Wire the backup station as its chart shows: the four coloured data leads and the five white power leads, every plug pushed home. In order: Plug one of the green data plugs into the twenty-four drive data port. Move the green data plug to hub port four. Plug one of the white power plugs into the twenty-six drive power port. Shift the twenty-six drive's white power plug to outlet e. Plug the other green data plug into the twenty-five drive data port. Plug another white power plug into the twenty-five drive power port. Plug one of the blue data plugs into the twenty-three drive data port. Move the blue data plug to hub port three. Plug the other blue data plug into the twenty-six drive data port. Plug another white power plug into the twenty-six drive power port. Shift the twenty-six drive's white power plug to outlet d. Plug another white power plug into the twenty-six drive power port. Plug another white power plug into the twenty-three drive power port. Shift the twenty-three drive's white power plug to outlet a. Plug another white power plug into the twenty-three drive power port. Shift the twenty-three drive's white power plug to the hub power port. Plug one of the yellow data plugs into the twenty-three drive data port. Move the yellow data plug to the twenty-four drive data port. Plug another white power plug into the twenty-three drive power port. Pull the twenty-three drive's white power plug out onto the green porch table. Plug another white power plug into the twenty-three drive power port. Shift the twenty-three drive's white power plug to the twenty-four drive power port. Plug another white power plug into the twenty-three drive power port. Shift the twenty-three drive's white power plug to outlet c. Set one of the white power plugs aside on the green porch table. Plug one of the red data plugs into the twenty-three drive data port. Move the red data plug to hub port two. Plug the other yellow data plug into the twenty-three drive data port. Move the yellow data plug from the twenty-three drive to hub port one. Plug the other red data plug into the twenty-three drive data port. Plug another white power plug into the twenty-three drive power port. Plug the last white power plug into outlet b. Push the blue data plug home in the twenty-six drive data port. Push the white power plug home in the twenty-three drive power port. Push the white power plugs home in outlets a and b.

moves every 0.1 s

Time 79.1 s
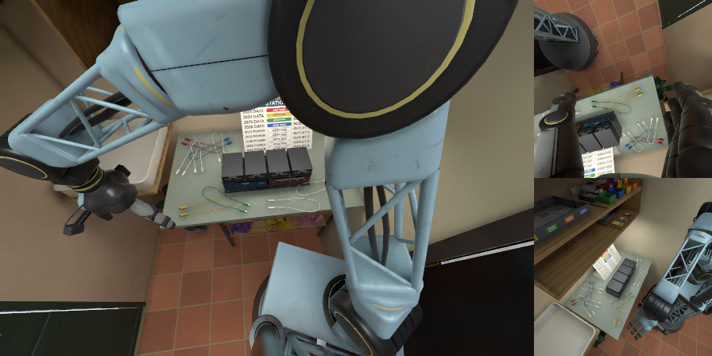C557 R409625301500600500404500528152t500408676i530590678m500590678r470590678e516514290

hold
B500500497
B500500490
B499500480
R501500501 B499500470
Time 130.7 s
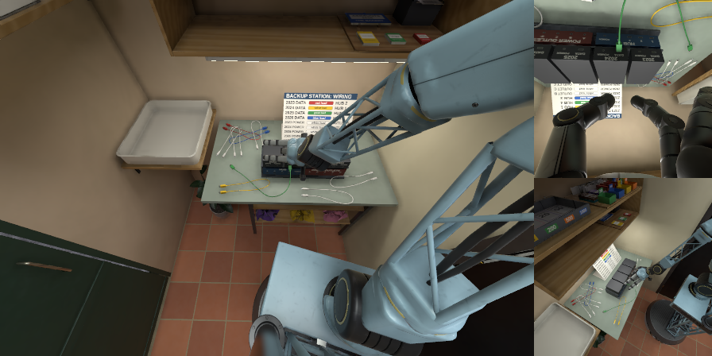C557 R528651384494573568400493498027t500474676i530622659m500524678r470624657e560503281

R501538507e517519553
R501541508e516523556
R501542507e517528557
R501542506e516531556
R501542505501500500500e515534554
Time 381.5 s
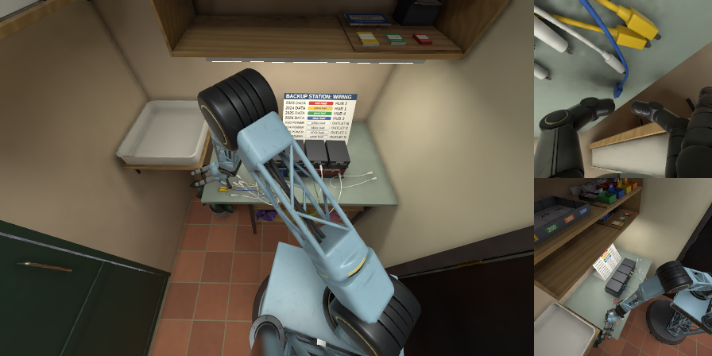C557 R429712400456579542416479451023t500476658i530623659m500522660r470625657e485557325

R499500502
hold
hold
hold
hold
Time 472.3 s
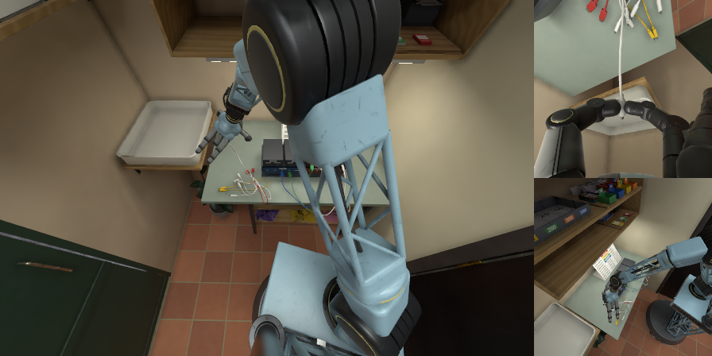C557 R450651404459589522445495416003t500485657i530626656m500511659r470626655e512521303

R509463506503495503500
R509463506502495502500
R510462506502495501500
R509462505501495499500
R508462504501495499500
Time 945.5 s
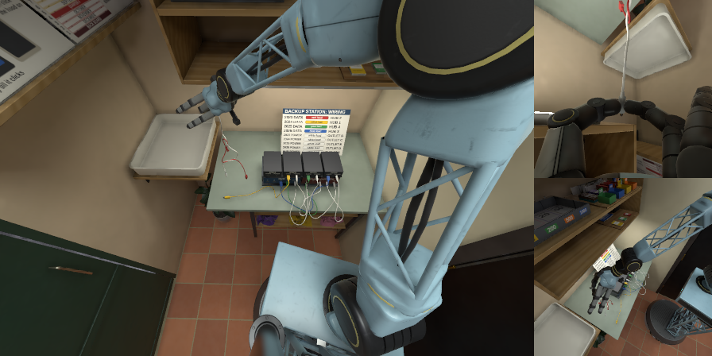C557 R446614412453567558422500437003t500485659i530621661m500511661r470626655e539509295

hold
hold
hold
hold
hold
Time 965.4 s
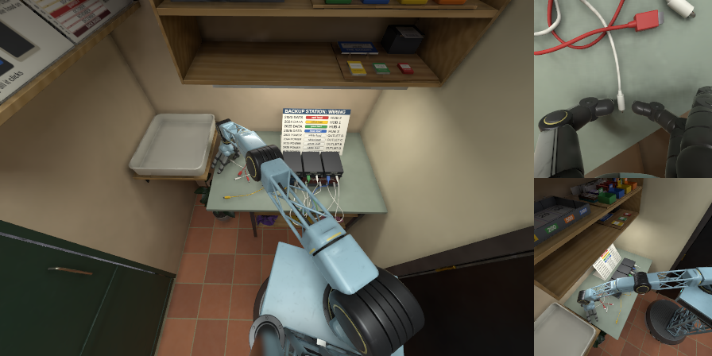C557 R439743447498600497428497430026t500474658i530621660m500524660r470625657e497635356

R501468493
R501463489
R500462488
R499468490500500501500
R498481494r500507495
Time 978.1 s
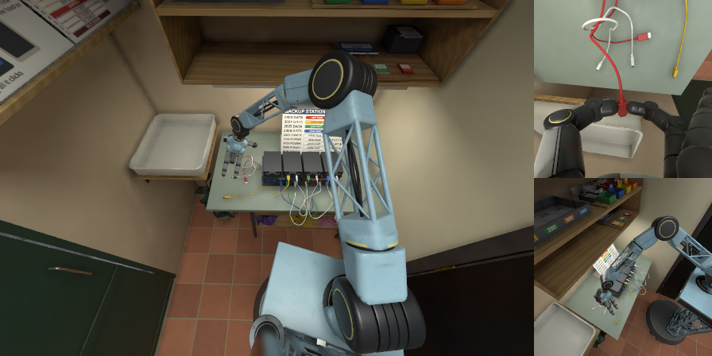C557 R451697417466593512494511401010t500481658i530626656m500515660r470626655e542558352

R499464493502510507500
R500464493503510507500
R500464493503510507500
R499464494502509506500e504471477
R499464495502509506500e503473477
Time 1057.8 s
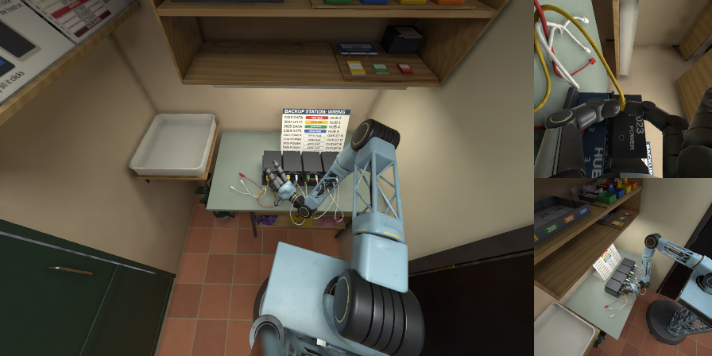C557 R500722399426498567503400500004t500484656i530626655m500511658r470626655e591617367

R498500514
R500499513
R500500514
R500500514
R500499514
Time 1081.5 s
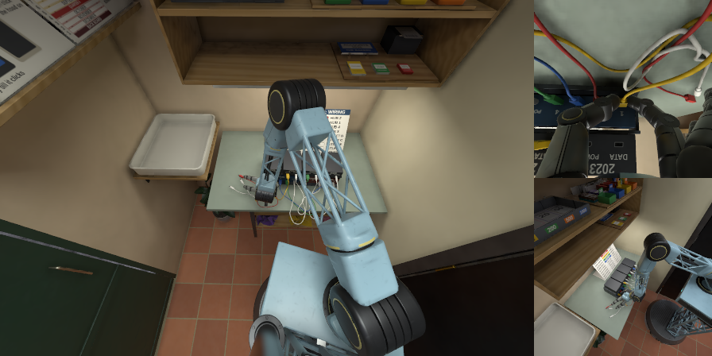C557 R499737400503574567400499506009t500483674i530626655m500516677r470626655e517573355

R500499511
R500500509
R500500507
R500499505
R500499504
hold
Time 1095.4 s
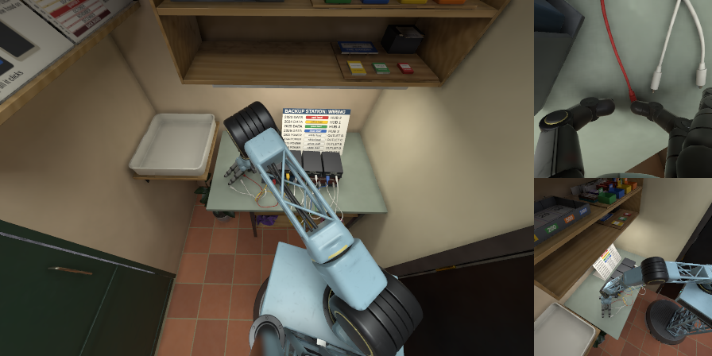C557 R465743423489599508415495447023t500475658i530625657m500522660r470623658e489586345

R502500502
R502500503
R503500503
R503501504m500501501
R503500504
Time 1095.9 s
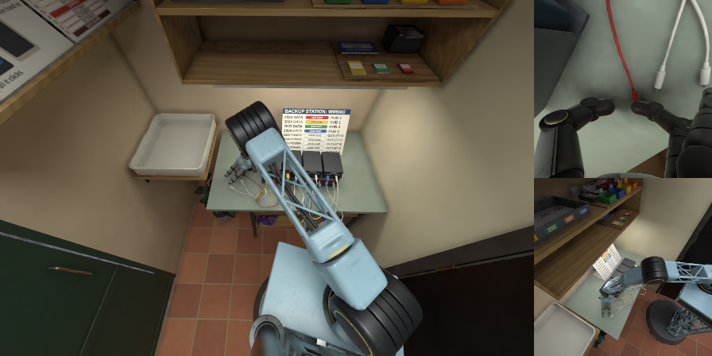C557 R466743424489599508415495447024t500475658i530625657m500522660r470623658e490587346

R503500504
R503500504
R503500504
R504500504
R503500504m500500499
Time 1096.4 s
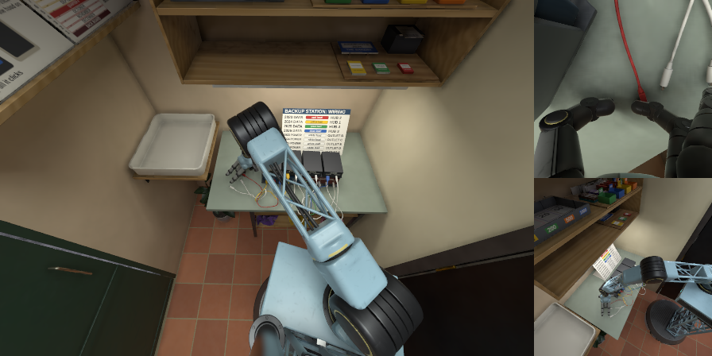C557 R467743426489599508415495447024t500475658i530625657m500523661r470623658e491587347

R503500503
hold
R501500501
hold
R500500500
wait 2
R500494500
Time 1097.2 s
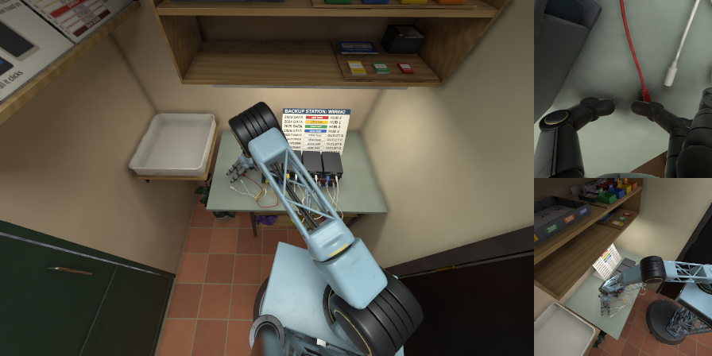C557 R468743427489599508415495447024t500476658i530625657m500523660r470623658e491588348

R499487498500500499500
R493476491
R487472482
R489479486
R496492493
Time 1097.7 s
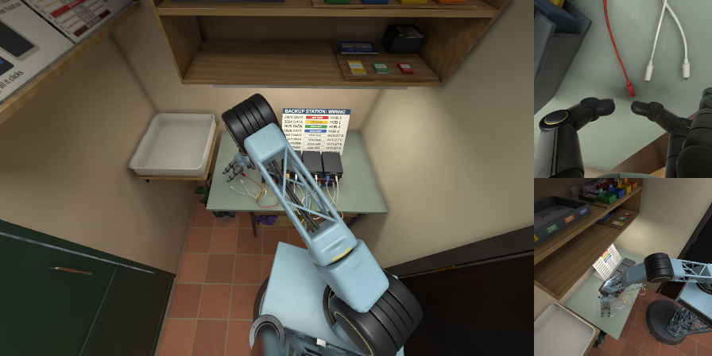C557 R464733422490599508415495447024t500476658i530625657m500523660r470623658e489579343

hold
hold
hold
hold
hold
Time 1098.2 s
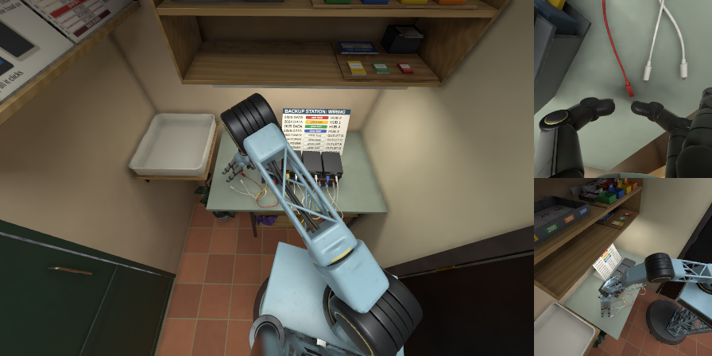C557 R464733422490599508415495447024t500476658i530625657m500523660r470623658e489579342

R499502497503502500500t500499500m500501500
R498503494506504499500
R497502493511506499500
R497499496515507499500
R498497498519508499500
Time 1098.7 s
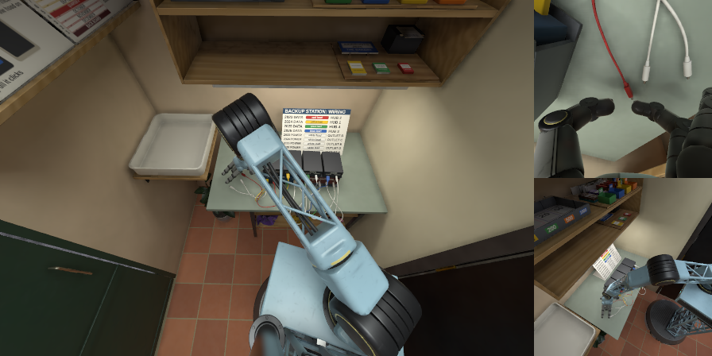C557 R464734420492597522411503454025t500475658i530625657m500523660r470623658e485575337

R498497498521508500500
R497498497520507502500
R499498497518506504500
R501499497513503507500
R502502497508501509500
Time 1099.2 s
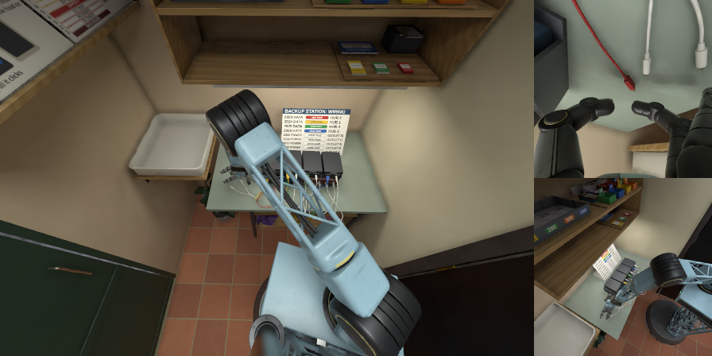C557 R463733420492586551406510467026t500475658i530625657m500524660r470623658e486571336

R503502499505499510500
R502503498502498511500e553502533
R501503498499497512500
R503504498496496513500e560508532
R504503500495496514500e562510530
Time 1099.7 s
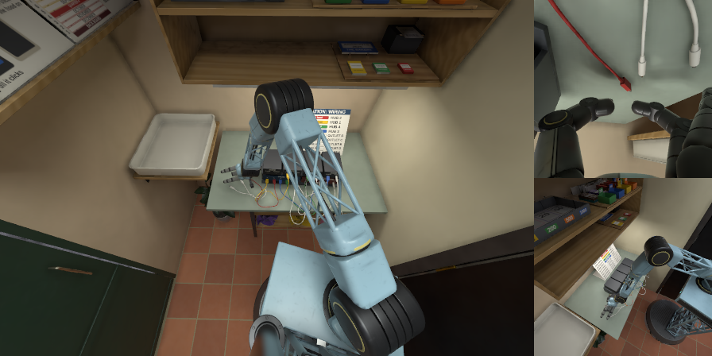C557 R463735419475582552407494465026t500475658i530625657m500524660r470623658e511572351

R503503498495497512500
R501503496495497509500
R499503496497498506500
R500502497498499504500
hold
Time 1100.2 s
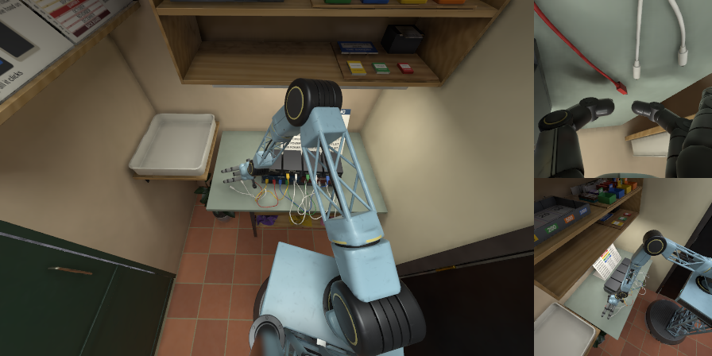C557 R463736417463580546410480463026t500475658i530625657m500524660r470623658e529576359

hold
hold
hold
R496505507501500500500
R492510512
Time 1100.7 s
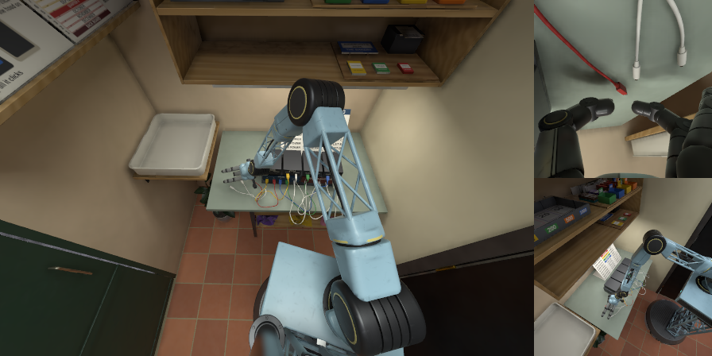C557 R463736417462580546410479462026t500475658i530625657m500524660r470623658e530577360

R493509509
R497503503
hold
hold
R500501500
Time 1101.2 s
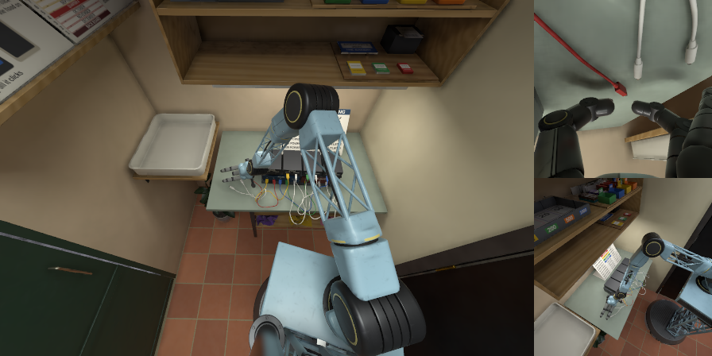C557 R461739420462580547410479462026t500475658i530625657m500524660r470623658e528579361

R500503500500501499500
R500504499
R499505499
R501506500
R501505500
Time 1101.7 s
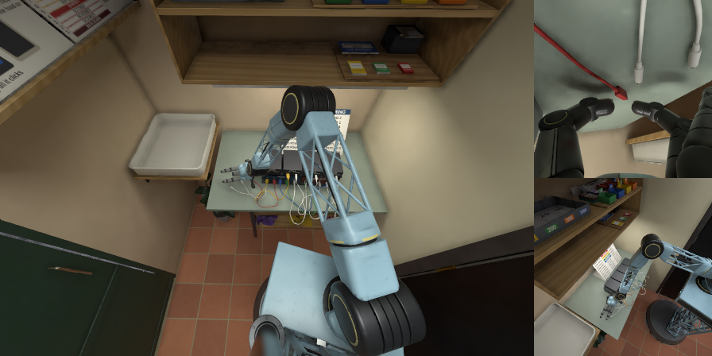C557 R461741420463580547409480463026t500475658i530625657m500524660r470623658e526581360

R500505499
R500505499
R501505500
R501505500
R500505500
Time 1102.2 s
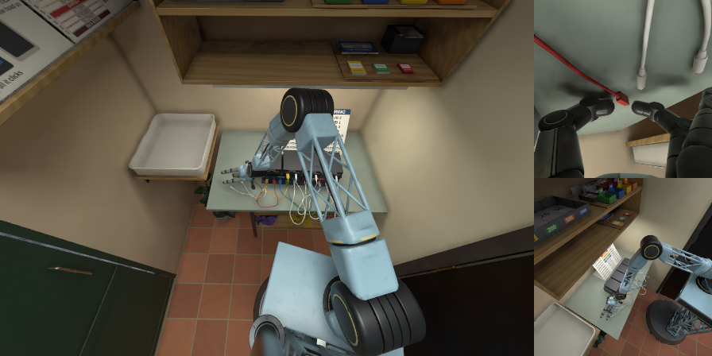C557 R461744420463580547409480463026t500475658i530625657m500524660r470623658e526583361

R500504500
R500504500
R500504500
R500505500
R500500500
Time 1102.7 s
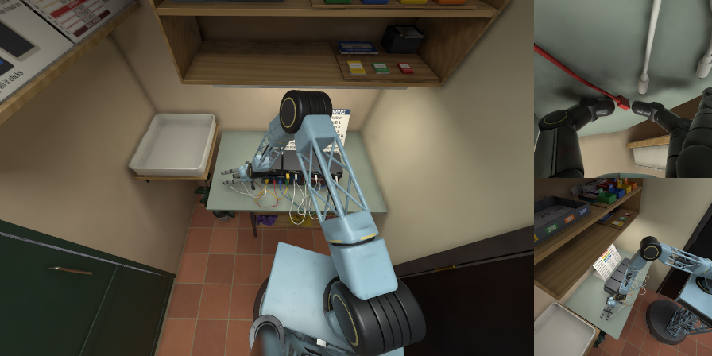C557 R461745420463580547409480463025t500475657i530625657m500524660r470623658e525585362

hold
Rt500498501
Rt500499501
hold
Rt500499501
Rt500502501m500498500r500501499
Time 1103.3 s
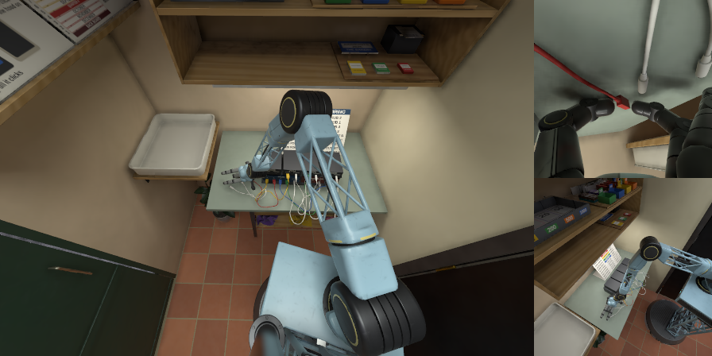C557 R461745420463580547409480463025t500475658i530625657m500524660r470623658e526584362

R500500500t500505500m500495500
hold
Rt500504500m500495500r500502498
Rt500503500m500495500
Rt500503500m500495500
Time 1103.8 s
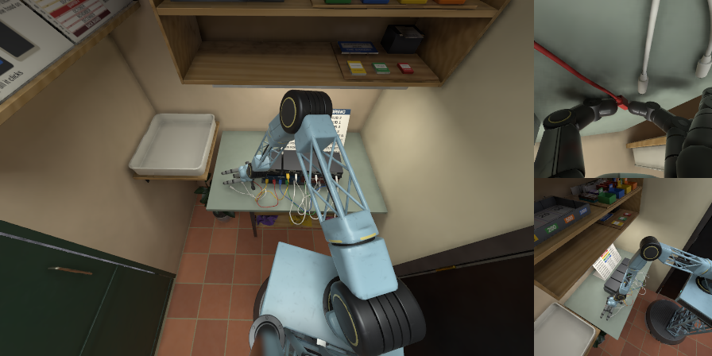C557 R461745420463580547409480463014t500480658i530625657m500517660r470622659e526585362

Rt500503500m500495500
R500500500t500504500m500495500
R500501500t500503497i500498502m500493496r500501499
Rt500510493i500494505m500482488r500498501
Rt500516489i500493506m500473480r500495504
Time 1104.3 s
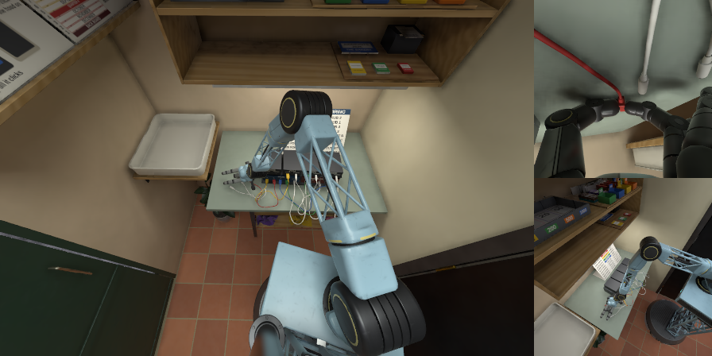C557 R461746420463580547409480463005t500483656i530622660m500512658r470619662e526585362

R500501499t500516490i500493506r500493506
Rt500517490i500492506m500474482r500494505
Ri500492506r500495503
R501501500i500492506r500495503
Ri500492505m500473482
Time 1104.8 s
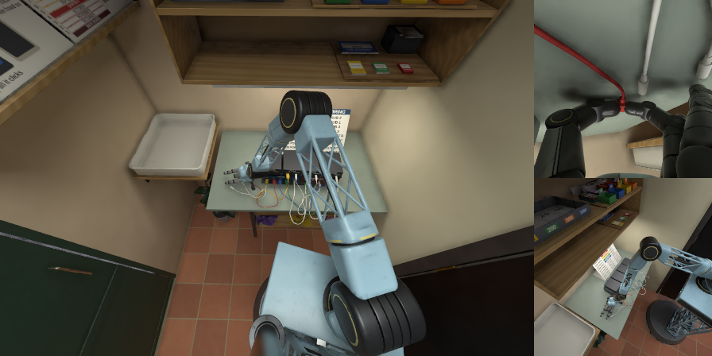C557 R461746420463580547409480463004t500484656i530611668m500511658r470605672e526585362

Ri500492505
hold
Ri500494503r500505497
hold
Ri500495503
R500499500i500494503
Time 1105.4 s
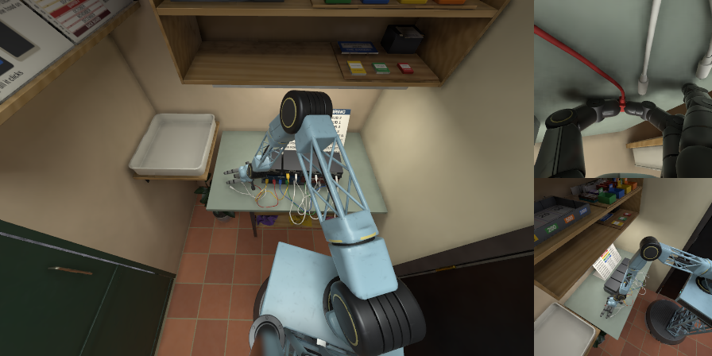C557 R461746420463580547409480463004t500484656i530603672m500511659r470607671e526585362

R500497500
R500494500
R501489500
R500484501t500517490i500496501
R500479500
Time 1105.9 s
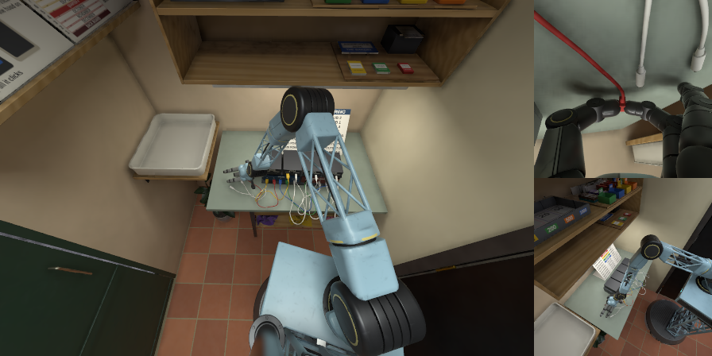C557 R461741420463580547409480463004t500484656i530597675m500511659r470608671e526581361

R500480500
R500486500
hold
R500500500
hold
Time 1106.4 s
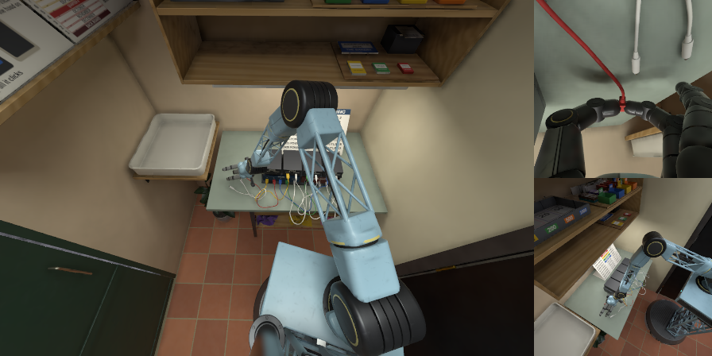C557 R461736420463580547409480463004t500485656i530595676m500511659r470608670e526576359

Ri500510496m500473481r500507495
Ri500518490
Ri500518489r500507495
Ri500517488r500507495
Ri500514490r500507494
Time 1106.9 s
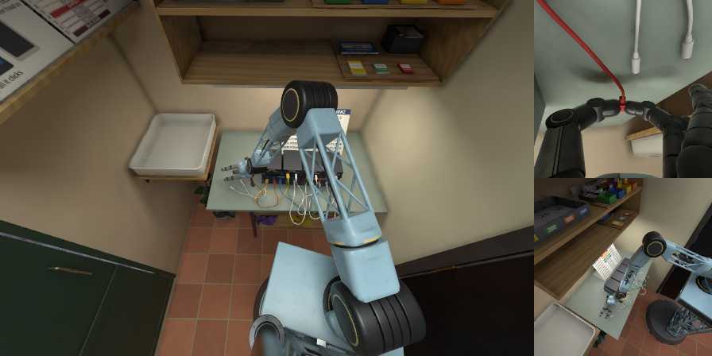C557 R461736420463580547409480463004t500485656i530613665m500511659r470615665e526576359

Rr500506494
Ri500507494r500506494
Ri500504496r500507494
hold
hold
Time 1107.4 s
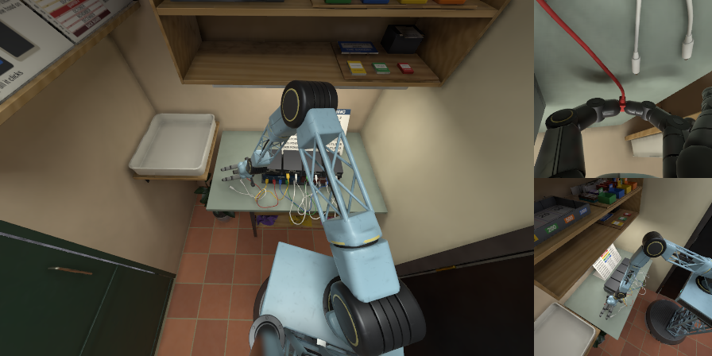C557 R461736420463580547409480463004t500485656i530625656m500511659r470619662e526576359

R501490495501503501500
R502480489503506502500
R501468484506510505500e494474486
R502462481509515508500e497474486
R506455478510518512500e505473487
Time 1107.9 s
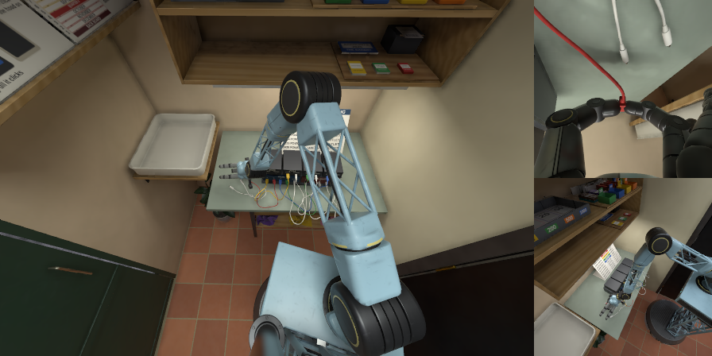C557 R462725415465574558407476474004t500485656i530626655m500511659r470621661e525567354

R509451474511518517500
R514454471510517521500
R518462469509514524500
R523476467507510526500
R527487466506506529500
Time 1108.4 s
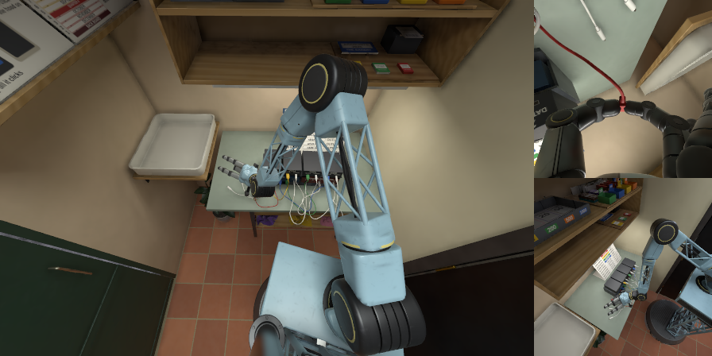C557 R469704400461551577417445493004t500485656i530626655m500511659r470621660e538561354

R530499467504503529500
R531507471502500529500
R531513476500497528500
R532517482499496527500
R533520488498496526500
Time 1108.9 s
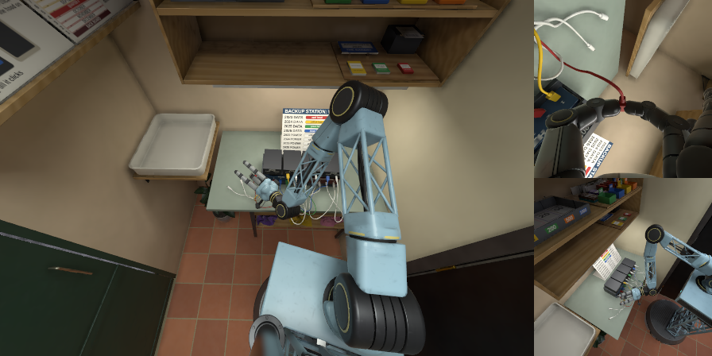C557 R483705387444529578447415494004t500485656i530626655m500511659r470621660e565585366

R532522493497495526500e561559507
R530522500496495526500
R527523506496495525500
R518521511496496521500
R510519515497497516500
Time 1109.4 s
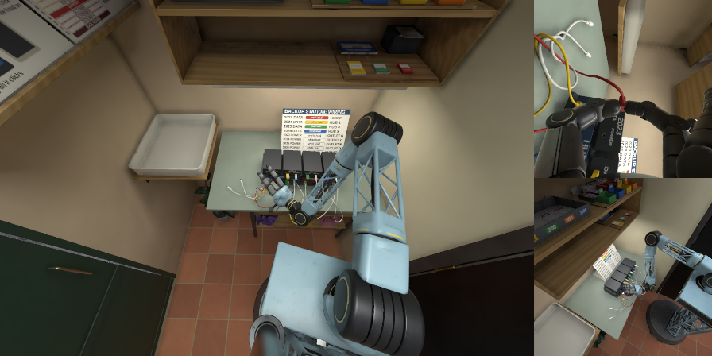C557 R497716387431505572492400499004t500485656i530626655m500511659r470621660e590611367

R504516517498499509500
R502514517
R501509511
hold
hold
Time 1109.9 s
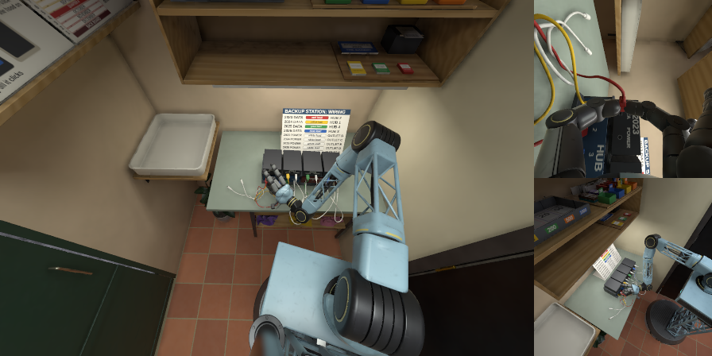C557 R499722394430500572500400500004t500485656i530626655m500511659r470621660e593619366

hold
hold
hold
R501500506499499500500
R501500511498499500500
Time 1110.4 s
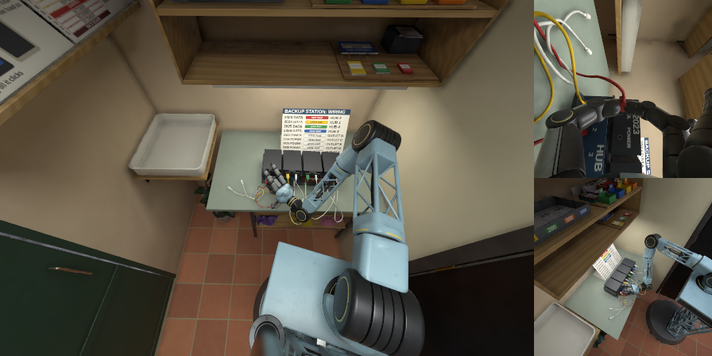C557 R499722395430501571500400501004t500485656i530626655m500511659r470621660e593618367

R502499515497499500500
R502499513497499500500
R501500508498499500500
hold
hold
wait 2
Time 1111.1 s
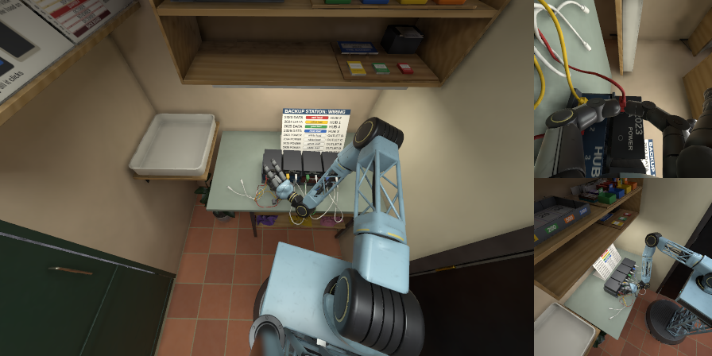C557 R499722400429503570500400505004t500485656i530626655m500511659r470621660e593615366

R500500501499499500500
R501500501498498501500
R501499502
R501499502499499501500
R500500503
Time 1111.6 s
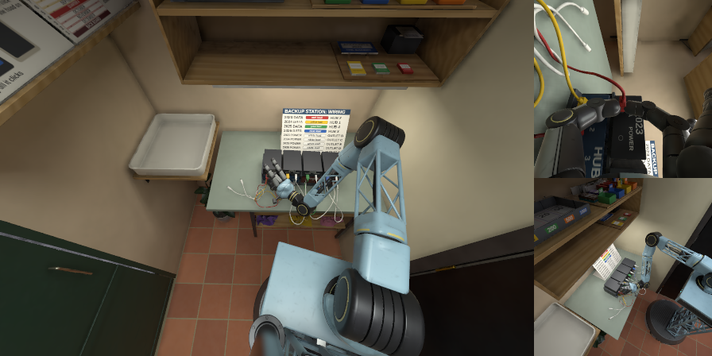C557 R499722400428504569501400507004t500485656i530626655m500511659r470621660e593613366

R500500502
R500500502
R500500502
R500500502
R500500503
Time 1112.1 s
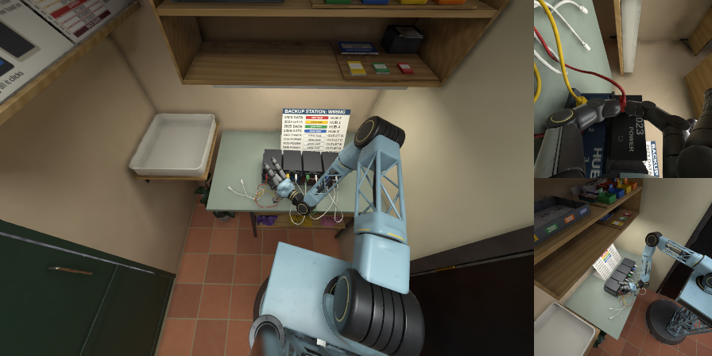C557 R499722402427504569502400507004t500485656i530626655m500511659r470621660e593613366

R500500503
R500500503
R500500504
R500500505
hold
hold
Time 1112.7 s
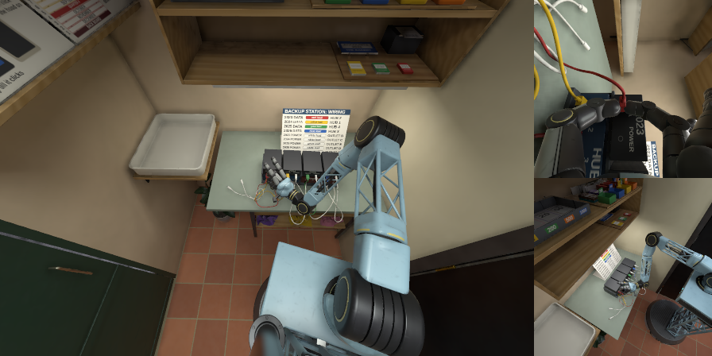C557 R499722402427504569502400507004t500485656i530626655m500511659r470621660e593613366

R500500500
hold
hold
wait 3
R500500501
R500500503501499500500
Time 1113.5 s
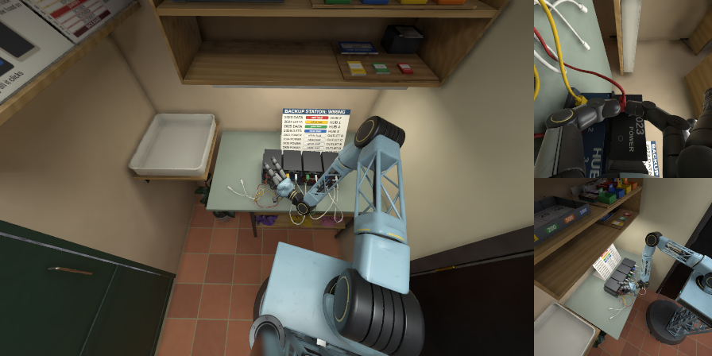C557 R499722402427504569502400507004t500485656i530626655m500511659r470621660e593613366

R501501504
R501501505502498500500
R501501507
R501501508502499500500
R500500508
